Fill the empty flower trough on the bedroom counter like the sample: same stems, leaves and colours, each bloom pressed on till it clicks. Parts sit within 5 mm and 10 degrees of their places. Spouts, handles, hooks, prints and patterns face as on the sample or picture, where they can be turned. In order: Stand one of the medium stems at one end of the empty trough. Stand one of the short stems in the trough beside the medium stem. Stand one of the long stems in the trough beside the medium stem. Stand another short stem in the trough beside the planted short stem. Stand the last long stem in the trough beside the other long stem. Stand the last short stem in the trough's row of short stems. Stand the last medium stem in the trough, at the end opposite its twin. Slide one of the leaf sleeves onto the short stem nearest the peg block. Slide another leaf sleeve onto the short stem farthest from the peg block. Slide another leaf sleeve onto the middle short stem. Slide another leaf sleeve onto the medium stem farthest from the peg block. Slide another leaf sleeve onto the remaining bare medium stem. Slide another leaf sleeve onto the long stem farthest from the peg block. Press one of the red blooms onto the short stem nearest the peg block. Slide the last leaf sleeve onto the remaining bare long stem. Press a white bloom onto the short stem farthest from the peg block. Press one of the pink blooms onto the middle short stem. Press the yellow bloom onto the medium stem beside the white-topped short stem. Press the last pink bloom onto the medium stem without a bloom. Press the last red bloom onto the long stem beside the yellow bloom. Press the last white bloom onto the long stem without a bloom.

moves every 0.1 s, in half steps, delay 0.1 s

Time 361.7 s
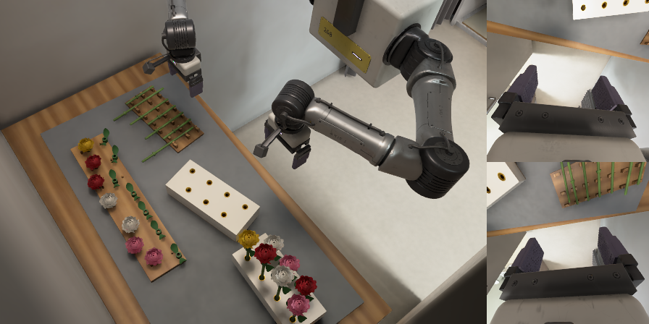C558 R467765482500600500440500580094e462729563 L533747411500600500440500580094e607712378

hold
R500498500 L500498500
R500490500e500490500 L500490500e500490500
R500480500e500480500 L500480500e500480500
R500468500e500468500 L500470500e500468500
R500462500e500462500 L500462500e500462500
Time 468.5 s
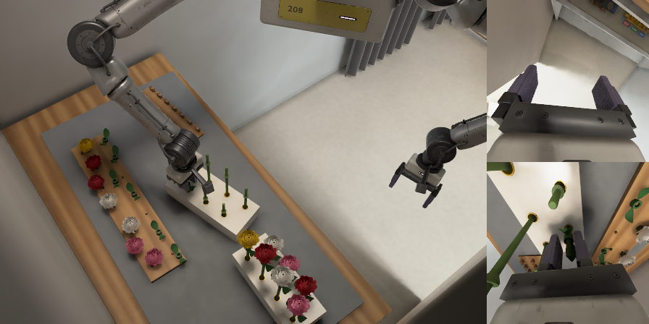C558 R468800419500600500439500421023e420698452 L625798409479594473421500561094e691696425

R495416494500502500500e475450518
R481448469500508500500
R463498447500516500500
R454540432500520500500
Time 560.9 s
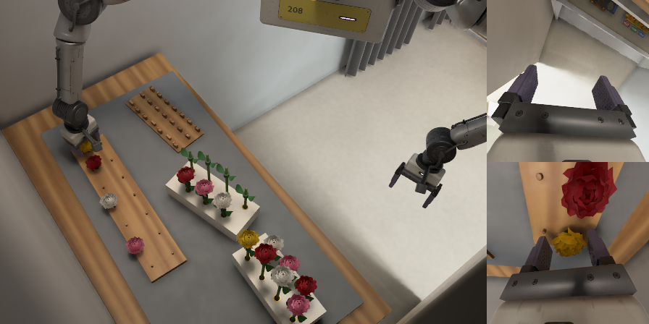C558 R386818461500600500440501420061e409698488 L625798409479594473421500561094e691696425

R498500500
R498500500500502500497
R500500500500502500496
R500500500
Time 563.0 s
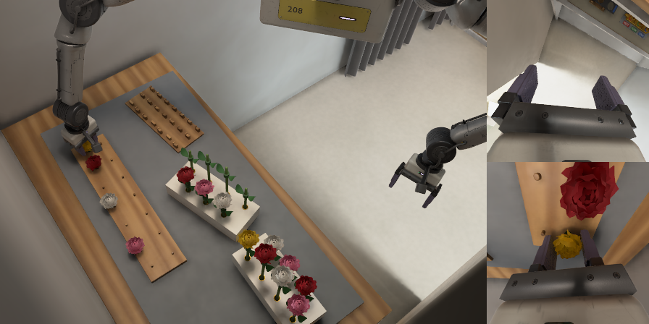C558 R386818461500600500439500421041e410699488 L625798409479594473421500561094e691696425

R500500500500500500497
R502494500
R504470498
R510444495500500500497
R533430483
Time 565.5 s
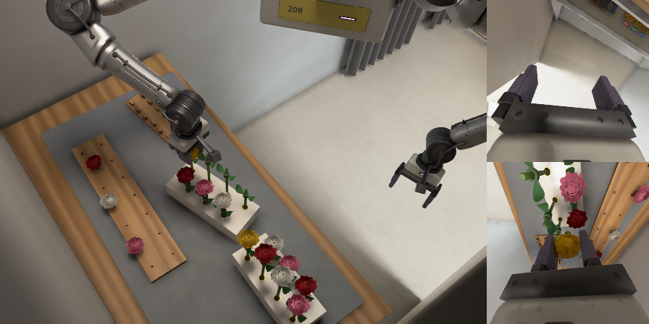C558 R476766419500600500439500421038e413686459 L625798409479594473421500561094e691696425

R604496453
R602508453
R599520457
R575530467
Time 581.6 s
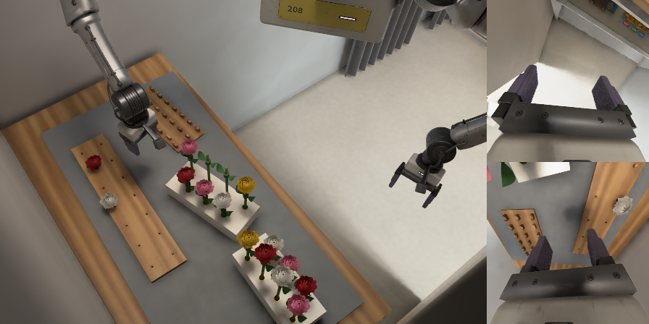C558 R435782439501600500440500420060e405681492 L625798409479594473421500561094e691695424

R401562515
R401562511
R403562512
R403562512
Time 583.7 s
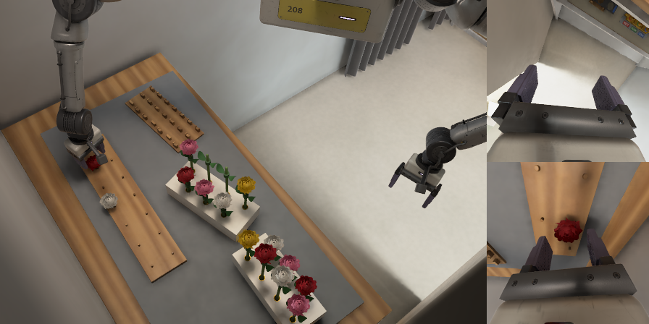C558 R394811445500600500440500420060e408693484 L625798409479594473421500562094e691696425

R500544498
R500526500
hold
R498500500
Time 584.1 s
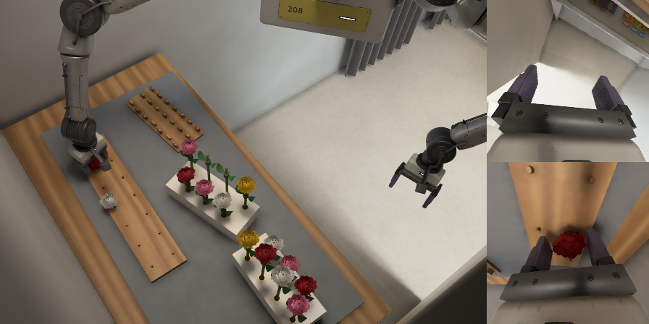C558 R394818445500600500440500420060e411700480 L625798409479594473421500561094e691696425

R498500500500500502497
hold
R502500500500500500500
R500500500500500500497
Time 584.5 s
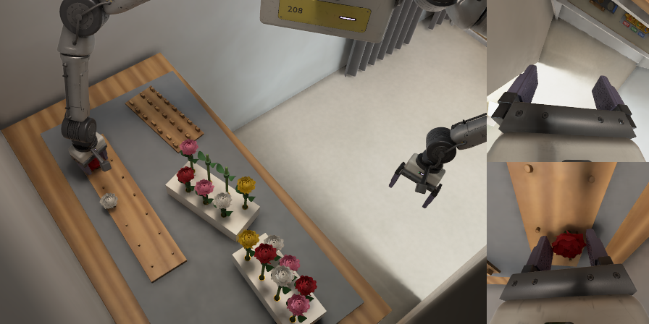C558 R394818445499600500440500420057e411700480 L625798409479594473421500561094e691696425

hold
R500500500500500500497
hold
R500500500500500500497
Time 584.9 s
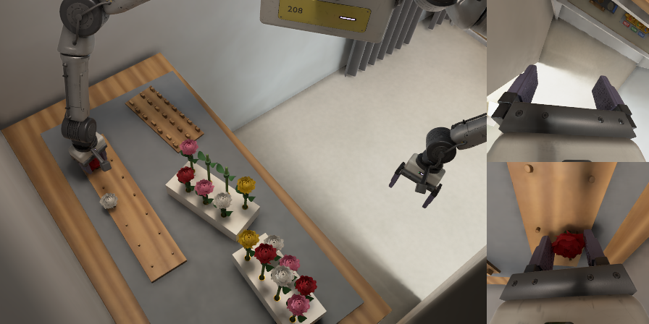C558 R394818445500600500440500420051e411700480 L625798409479594473421500561094e691696425

hold
R500500500500500500497
hold
hold
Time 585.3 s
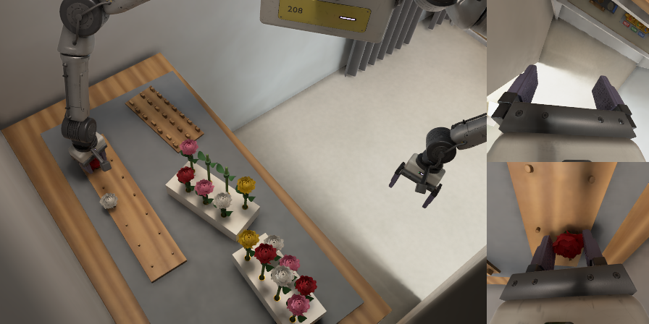C558 R394818445500600500440500420047e411700480 L625798409479594473421500561094e691696425

R500500500500500500497
hold
hold
R500500500500500500497
hold
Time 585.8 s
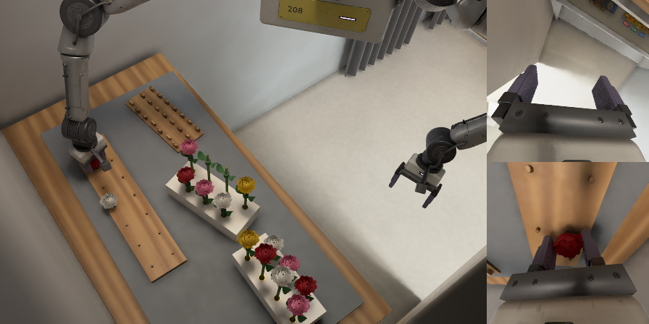C558 R394818445500600500440500420044e411700480 L625798409479594473421500561094e691696425

hold
R500500500500500500497
R500494500e497492494
R504472498
R510446495
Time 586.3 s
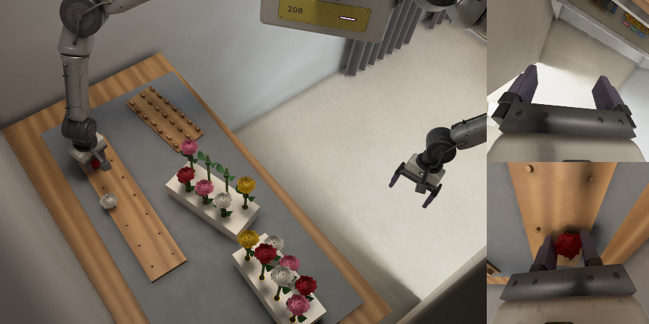C558 R394818445500600500440500420040e411700480 L625798409479594473421500562094e691696425

R533432491500500500497
R561428483500500500496
R584432475
R590438474
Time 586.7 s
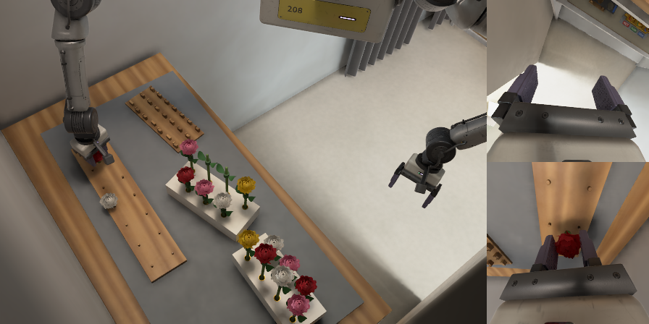C558 R401805443499600500440499420038e407689485 L625798409479594473421500562094e691696424

R592442474
R590442474
R590442474
R590442474e499486488
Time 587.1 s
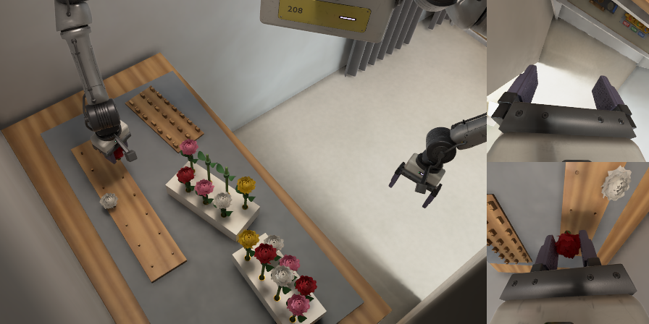C558 R419793438499600500440499420037e406684488 L625798409479594473421500562094e691696425

R592442474
R592440472
R590442474
R590442474
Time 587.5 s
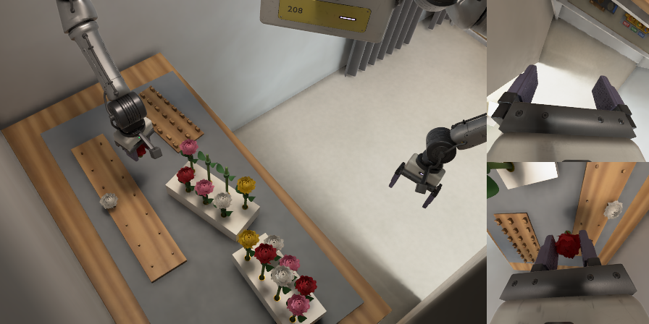C558 R438781432499600500440499420037e406681486 L625798409479594473421500561094e691696424

R592444474
R594446472e509502445
R598456469e514502429
R600466469e523506414
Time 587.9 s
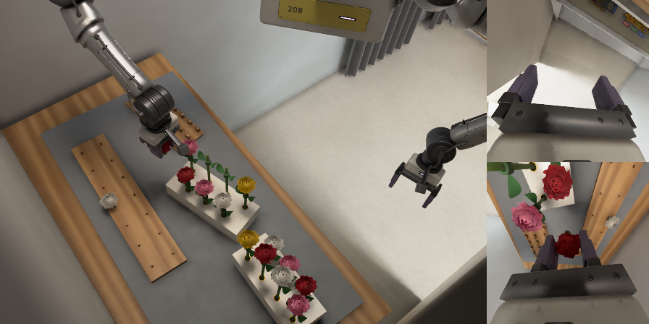C558 R456769427499600500439499420037e407681477 L625798409479594473421500561094e691696424

R604476471
R606482471
R606484471
R602484469
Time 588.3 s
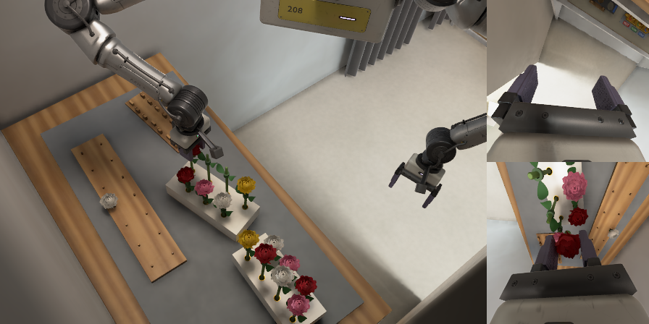C558 R477763421499600500440499420037e413684458 L625798409479594473421500561094e691696425

R582488477
R559492483
R533496491
R518498494
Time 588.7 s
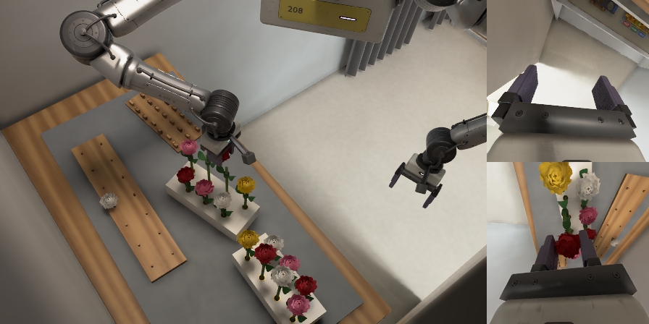C558 R494761415499600500440500420038e422688443 L625798409479594473421500561094e691696425

hold
hold
R500500500500500498497
hold
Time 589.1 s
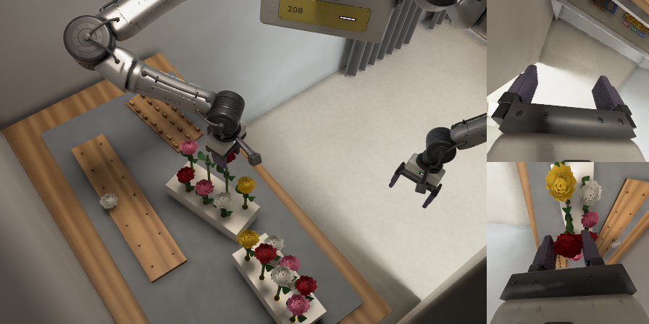C558 R497760415499600500440500420044e424689441 L625798409479594473421500562094e691696425

hold
R500500500500500500497
hold
hold
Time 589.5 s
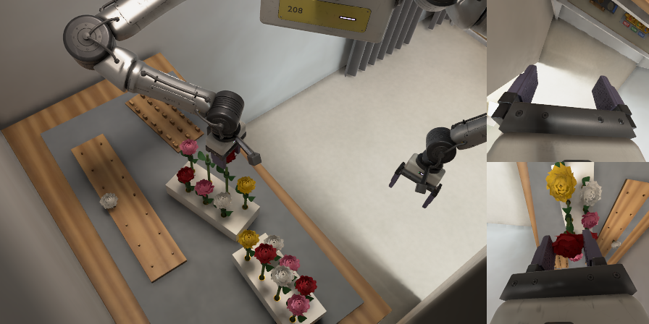C558 R497760415500600500439500420048e424689441 L625798409479594473421500562094e691696425

R500500500500500500508
hold
R500500500500500500508
hold
R500502500500500500505
R500518498e504502496
R500534498
R500534498
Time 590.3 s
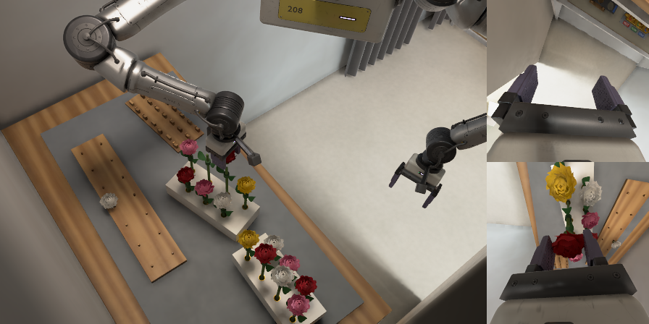C558 R497762415500600500439500420049e424689441 L625798409479594473421500561094e691696425

R500526500
R500520500
R500518500
R500518504
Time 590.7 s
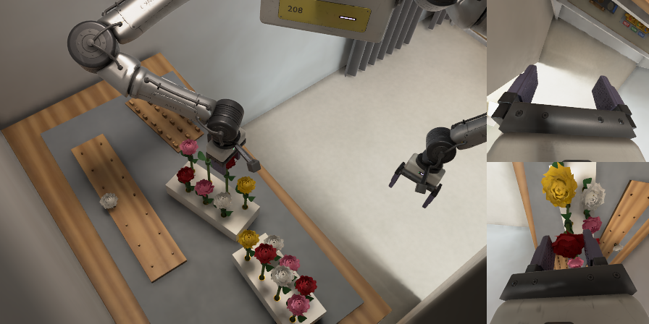C558 R497767414500600500439500420049e425692441 L625798409479594473421500562094e691696424

R498518504
R498518504
R498518504
R499518506
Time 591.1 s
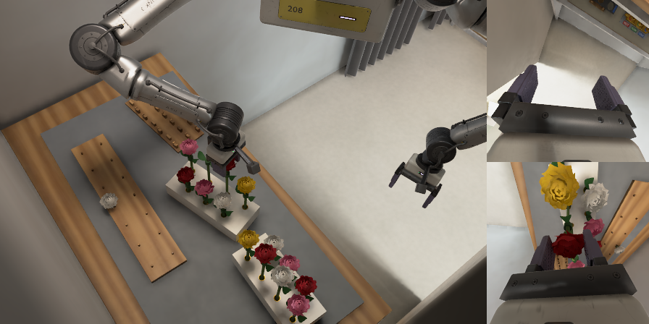C558 R497770415500600500440500420049e425694441 L625798409479594473421500561094e691695424

R501518506
hold
hold
R500508502
R500500500502500500510
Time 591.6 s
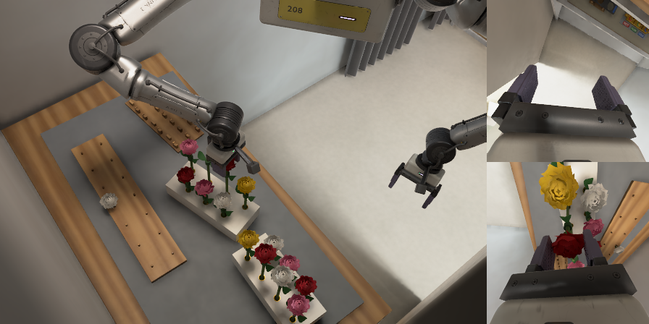C558 R497770415500600499440499420049e425694441 L625798409479594473421500562094e691696424

R500498500502500500506
hold
hold
hold
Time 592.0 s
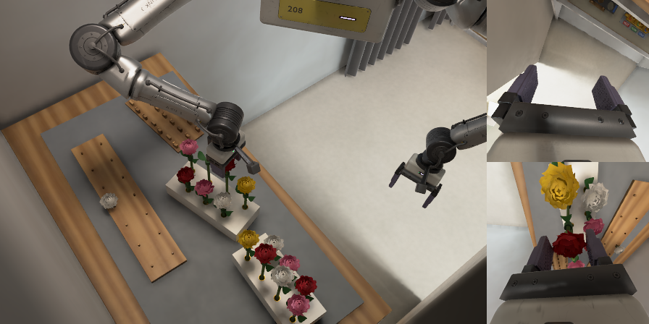C558 R497770415500600500440500420059e425694441 L625798409479594473421500561094e691696425

hold
hold
hold
R500470498
R494442499500500500506
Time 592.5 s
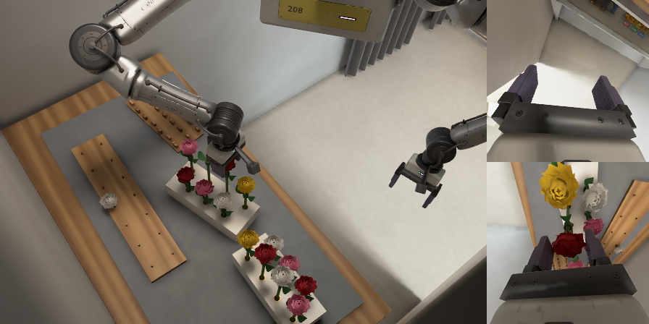C558 R497770415500600500440500420055e425694441 L625798409479594473421500561094e691695424

R464436497
R432456498e456452548
R403490498
R393522495
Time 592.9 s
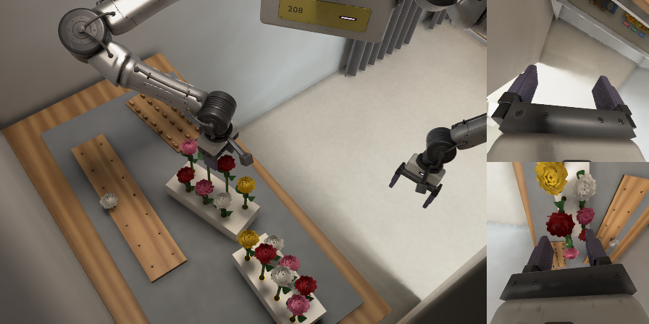C558 R490759414500600500440500420060e420686446 L625798409479594473421500562094e691696425

R393548497
R397558497
R399564497
R401568496e489506535
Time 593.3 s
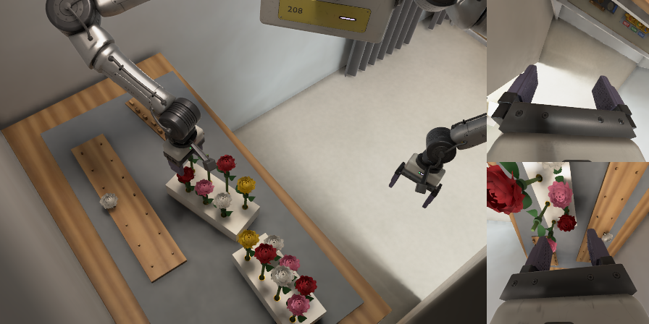C558 R468767414500600500440501420061e412684460 L625798409479594473421500561094e691696425

R403570496e494506523
R405570494
R403568496
R403568496
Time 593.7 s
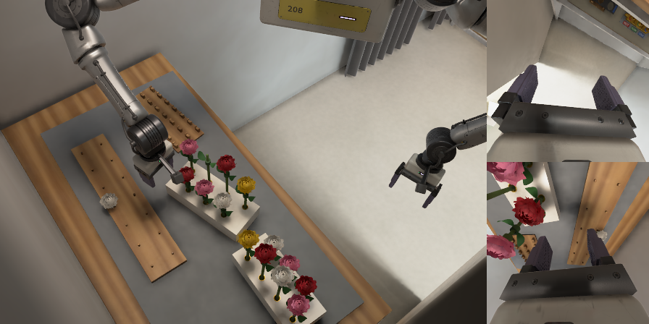C558 R448781413500600501440501420061e411686466 L625798409479594473421500562094e691696425

R403568496
R405568496
R405568496498500502500
R407566496
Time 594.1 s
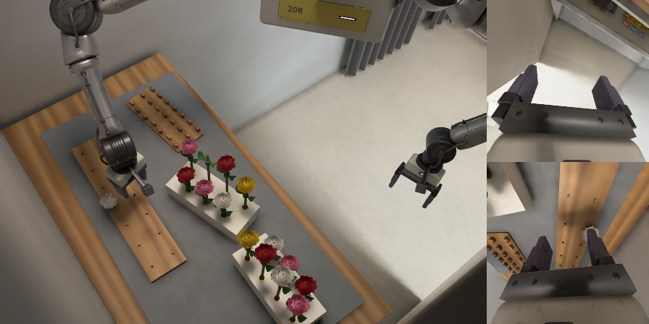C558 R429795412501600501440501420061e411691467 L625798409479594473421500561094e691696424

R425554496e516530481
R446538497
R468522497
R484514499
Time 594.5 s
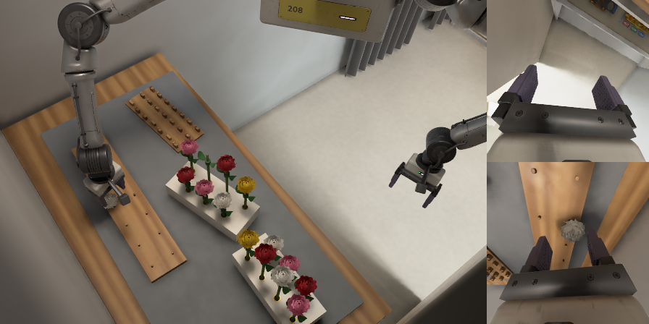C558 R413806412500600500440500420061e414697464 L625798409479594473421500561094e691695424

hold
R498500498
hold
hold
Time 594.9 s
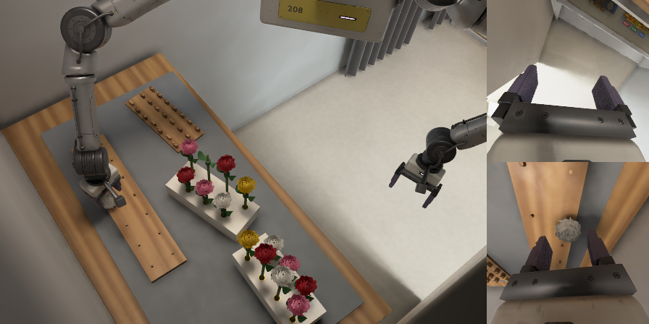C558 R411808412500600500440500420061e415699464 L625798409479594473421500562094e691695424

hold
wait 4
R500522502
R502544502
R504554502
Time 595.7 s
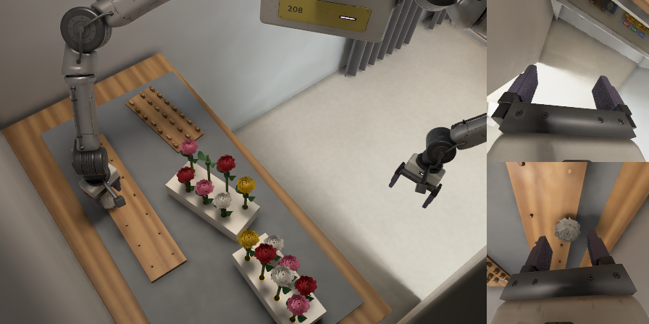C558 R410809412499600500440499420061e416700463 L625798409479594473421500561094e691695424

R502544498
R498526500
R500510500500500500500
hold
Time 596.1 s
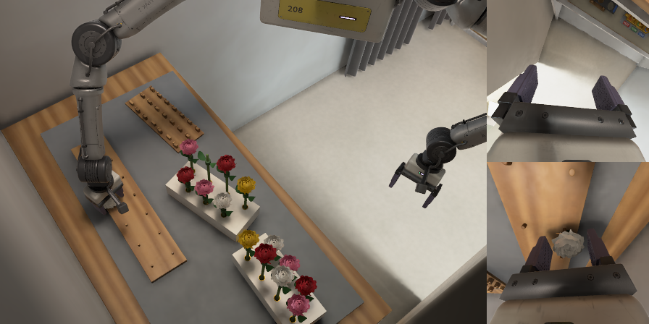C558 R411818412500600500440500420061e420707461 L625798409479594473421500561094e691695424

R500500500500500500497
R498500500500500500496
hold
R500500500
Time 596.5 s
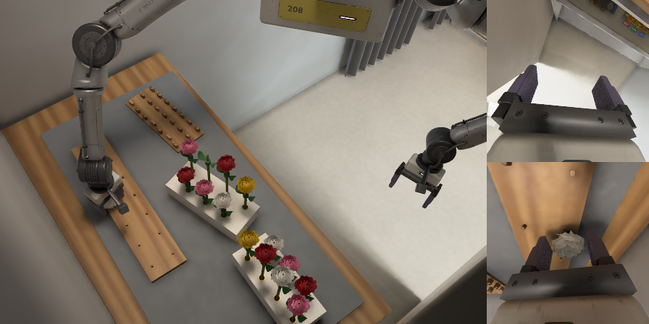C558 R411818412500600500440500420058e420707461 L625798409479594473421500561094e691695424

R502500500500500500497
hold
R500498500500500500497
hold
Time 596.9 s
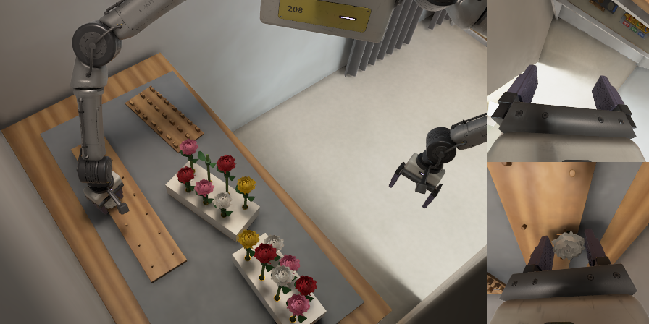C558 R411818412500600500440500420054e420707461 L625798409479594473421500562094e691695424

R500500500500500500497
hold
hold
R500502500500500500497
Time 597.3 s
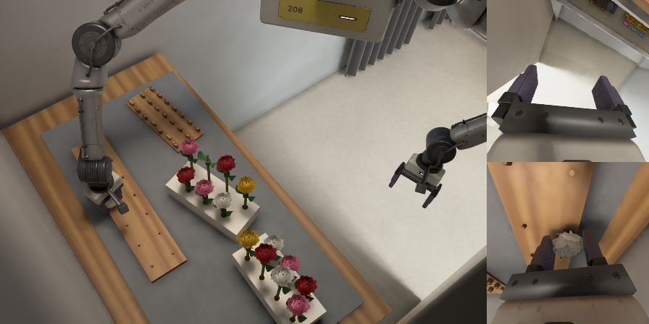C558 R411818412500600500440500420048e420707461 L625798409479594473421500562094e691695424

hold
hold
R500502500500500500497
R500496500
R504472502
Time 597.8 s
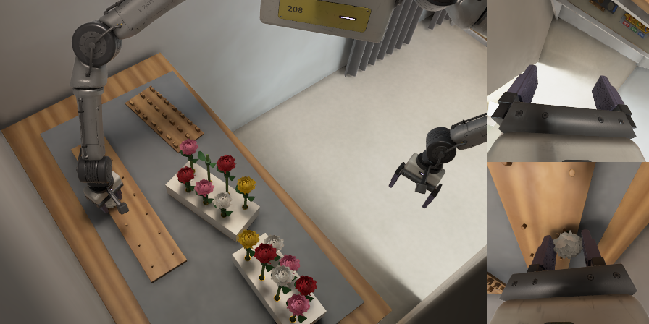C558 R411818412500600500440500420044e420707461 L625798409479594473421500561094e691695424

R510444503500500500497
R535424505e464434521
R563420511
R586424515500500500497
